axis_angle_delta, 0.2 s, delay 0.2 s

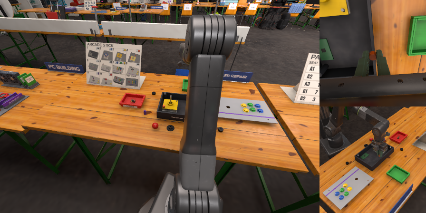R 602 165 108, 1 0 -100, 96 28 1, 14. Base. Camera -93 38 569, 67 33 -67, 45 -90 0

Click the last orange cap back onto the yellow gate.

position: -7.0 5.9 -0.5; rotation: 0.51 0.86 0.01 0.3; gripper: 0.7
